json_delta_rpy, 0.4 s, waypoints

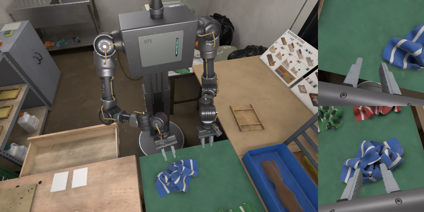R 511 -56 999, 59 11 -80, 6 -99 -9, 37. L 487 164 985, 39 -1 -92, 0 -100 1, 35. Base. Camera 858 -161 1864, -62 11 -77, 22 97 -4

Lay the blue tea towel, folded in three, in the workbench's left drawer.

{"right": {"position": {"x": -55.5, "y": -70.7, "z": -55.9}, "rotation": {"roll": -6.3, "pitch": 16.3, "yaw": -5.6}}, "left": {"position": {"x": 1.3, "y": -2.5, "z": -4.5}, "rotation": {"roll": 0.0, "pitch": 0.5, "yaw": 0.0}}}
